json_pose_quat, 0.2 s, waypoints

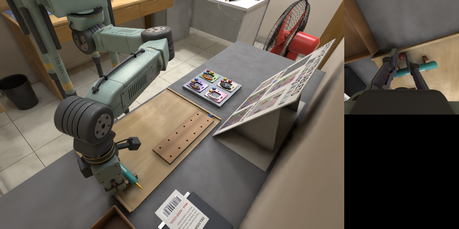R 750 -253 36, 0 0 -100, -97 23 0, 21. Base. Camera 996 -302 520, -48 50 -72, 70 72 3
{"arm": {"position": [0.750, -0.253, 0.036], "rotation": [0.001, -0.621, 0.784, 0.000], "gripper": 0.021}, "base": [0.000, 0.000, 0.000]}

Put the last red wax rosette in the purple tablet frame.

{"arm": {"rotation": [0.001, -0.625, 0.781, 0.000], "gripper": 0.011}}
